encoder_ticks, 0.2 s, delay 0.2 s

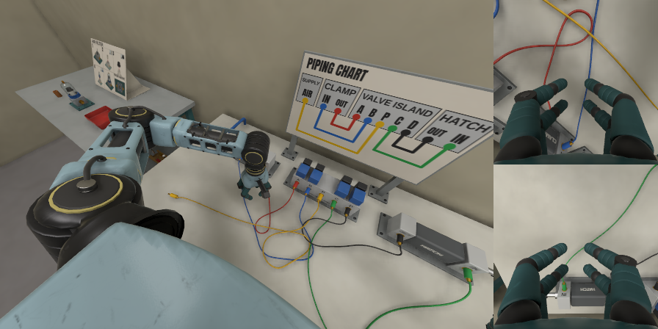R joints 75 102 -84 125 88 -81 -67, 331 -418 156, 0 0 -100, -1 100 0, 23, tips 19 -20 131, 19 20 131, -19 20 131, -19 -20 131. L joints 68 59 -86 125 72 -84 32, 371 187 92, 1 0 -100, -81 58 -1, 23, tips 19 20 131, 19 -20 131, -19 -20 131, -19 20 131. Torso joints 773. Base. Head 34 52. Camera 115 42 617, 51 35 -78, 56 -83 0
2906,3214,1094,3473,3047,1123,1283,23,19,-20,131,19,20,131,-19,20,131,-19,-20,131,2818,2716,1074,3474,2864,1088,2408,23,19,20,131,19,-20,131,-19,-20,131,-19,20,131,773,0,0,2048,2439,2635

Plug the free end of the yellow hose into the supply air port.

2906,3213,1094,3472,3046,1122,1284,23,19,-20,131,19,20,131,-19,20,132,-19,-19,131,2751,3025,1073,3601,2856,1190,2452,24,19,20,131,19,-20,131,-19,-20,131,-19,19,131,773,0,0,2048,2438,2635
